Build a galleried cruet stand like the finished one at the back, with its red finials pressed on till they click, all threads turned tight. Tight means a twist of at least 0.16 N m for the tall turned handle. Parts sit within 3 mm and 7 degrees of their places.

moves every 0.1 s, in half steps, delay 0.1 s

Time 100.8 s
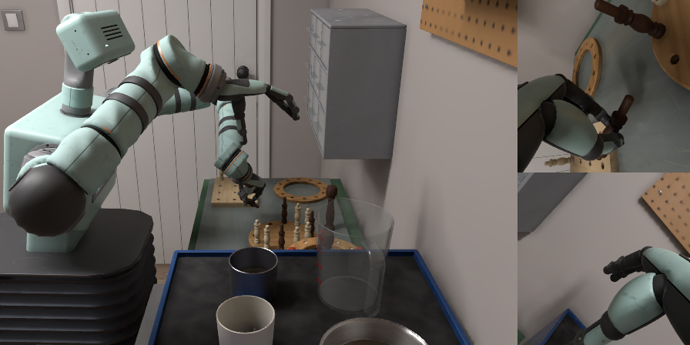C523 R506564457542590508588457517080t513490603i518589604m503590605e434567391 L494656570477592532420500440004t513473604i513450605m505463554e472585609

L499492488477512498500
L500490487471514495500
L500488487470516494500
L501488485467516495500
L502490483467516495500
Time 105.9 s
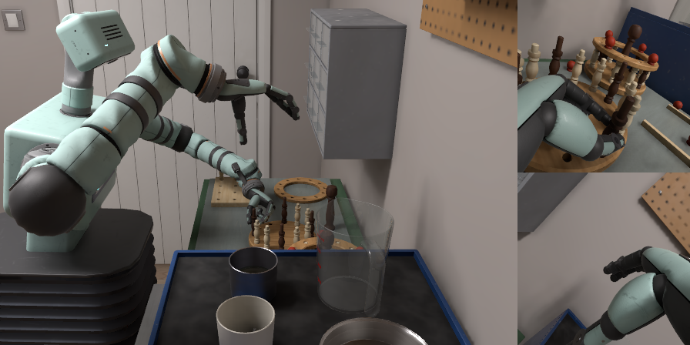C523 R506564457542590508588457517080t513490603i518589604m503590605e434567391 L499658541465541415407499538007t513475604i513448605m505463553e436629633

Lt500503500i500497500
Lt500505500i500494500m500500503
Lt500504500
Lm500500505
Lm500500505
Lm500500505
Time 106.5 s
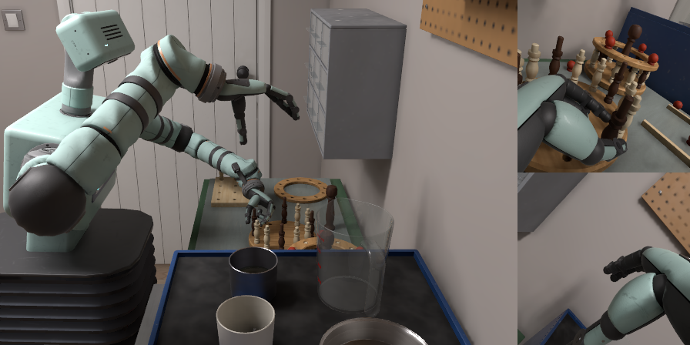C523 R506564457542590508588457517080t513490603i518589604m503590605e434567391 L499658541465541415407499538014t512479604i513442605m505463557e436629633

Lm500500504
Lm500500502
Lm500500502
hold
L503494508
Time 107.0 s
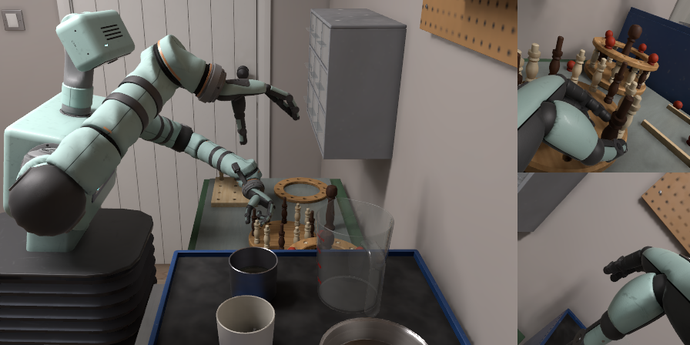C523 R506564457542590508588457517080t513490603i518589604m503590605e434567391 L499658541465541415407499538015t512480604i513441605m505464562e436629633

L507486521
L510478529
L509472531
L507458523
L503438512
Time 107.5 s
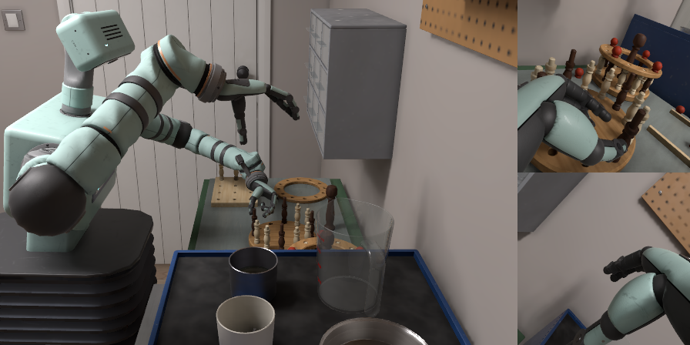C523 R506564457542590508588457517080t513490603i518589604m503590605e434567391 L502651548466541415407499537015t512480604i513441605m505463562e435625635

L500434504
L497444501
L498462499
hold
hold
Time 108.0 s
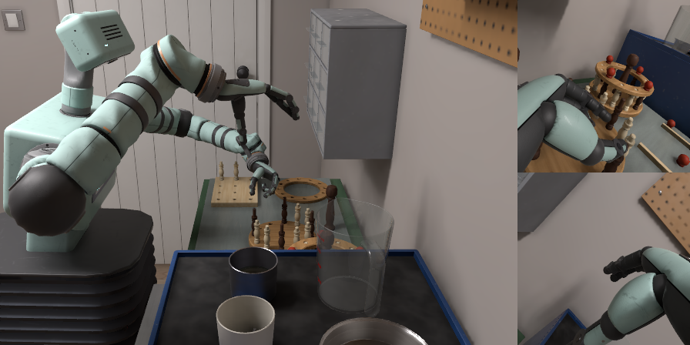C523 R506564457542590508588457517080t513490603i518589604m503590605e434567391 L502640548466541416407499537015t512480604i513441605m505463562e436618638

hold
L497496501t500501500i500498500
Lt500508502i501491502m499499510
Lt500518502i503481502m499492527
Lt500526499i506474499m498464540
Lt501524497i505479497m500451533
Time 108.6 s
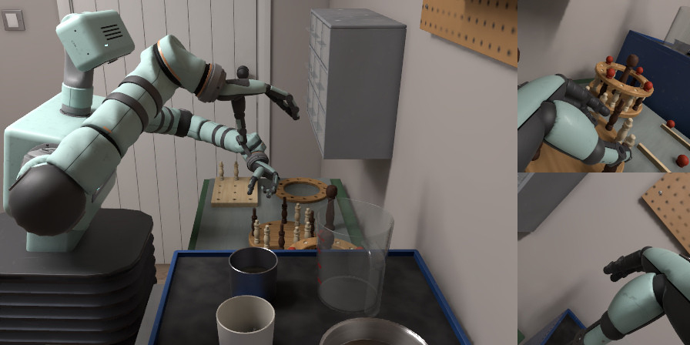C523 R506564457542590508588457517080t513490603i518589604m503590605e434567391 L502639549465541415407499538042t512494606i516424607m504457588e436618638

Li504487497m501459517
Lt500508498m501475502
Lm501489499
hold
Lm500497500
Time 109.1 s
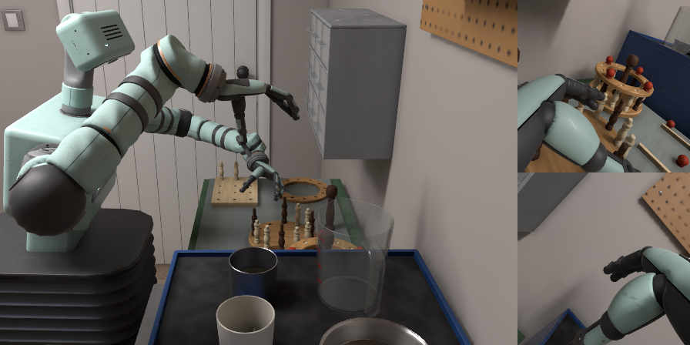C523 R506564457542590508588457517080t513490603i518589604m503590605e434567391 L502639549465541415407499538081t513510603i519411604m505411605e436618638

hold
hold
L492498521510498498500t500490501i500505501m500507500
L485498544518496495500t500484501i500510501m500512500
L480498564523496493500t500484501i501512500m500513500e470442530
L477500575528494493500t500486501i501512500m500513501
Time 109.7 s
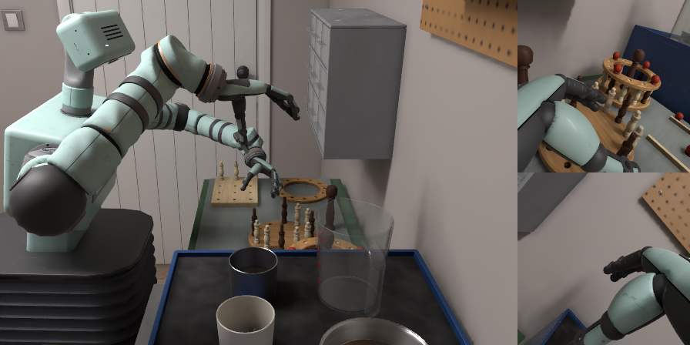C523 R506564457542590508588457517080t513490603i518589604m503590605e434567391 L500640557469551420406498535064t512497604i520420605m505421605e432610643

L475500579532494493500t500487500i500511500m500512500
L476502582532494493500t500487500i500513500m500512500
L476502582532492493500t500489500i500512500m500512500
L474500581532492493500t500497500i500511500m500510500
L474502581532494493500t500498500i500505500m500505500
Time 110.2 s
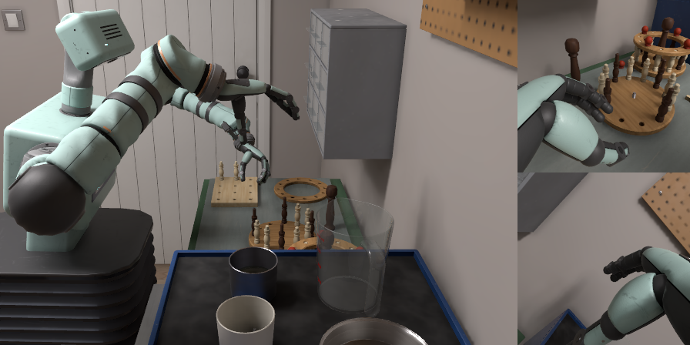C523 R506564457542590508588457517080t513490603i518589604m503590605e434567391 L494642581479575437404496527031t512482605i520438605m505438605e419590649

L476502582532494493500t500501500i500501500m501500500
L476502582532494493500t501495499i500501499m500501499
L474502581532494493500t500499500i500502500m500502500
L474502581533492492500t500498500i500502500m500502500
L474502581535492492500t500494499i500504500m500504500
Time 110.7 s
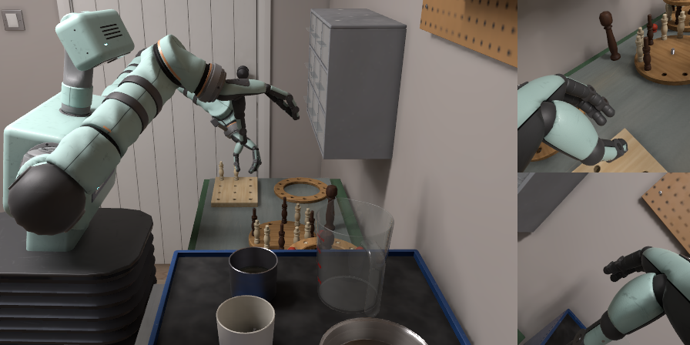C523 R506564457542590508588457517080t513490603i518589604m503590605e434567391 L489644604489592462402496519026t513480604i520441605m505441605e411566646

L474500581534494494500t500499500i499500500m500501500
L472502580532494493500i500500501
L474504581530492492500i500499500
L476510577529492494500m500499500
L480520564527494495500t500501500
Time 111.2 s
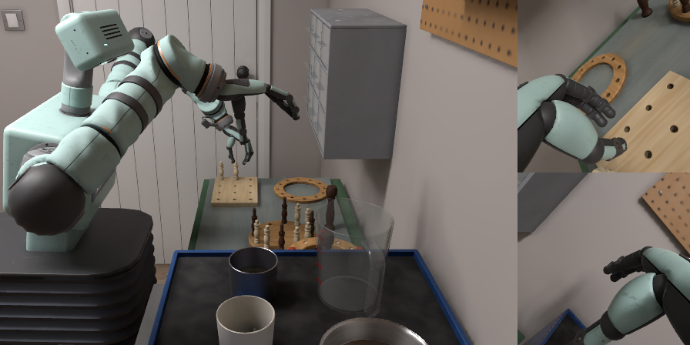C523 R506564457542590508588457517080t513490603i518589604m503590605e434567391 L483647627498599490401499511024t513479604i520442605m505442605e408553639

L484528548522496495500
L489532528
L493532510
L496520503
hold
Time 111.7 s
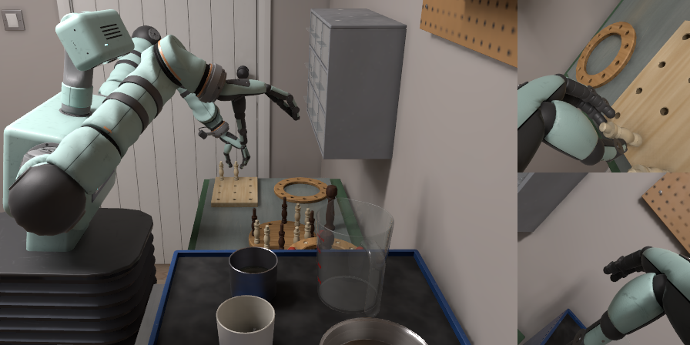C523 R506564457542590508589457517080t513490603i518589604m503590605e434567391 L481655635500600500400500509025t513479604i520442605m505442605e414553639

hold
hold
L496496498
hold
Lt500496500i500505500m500504500
Li500509500
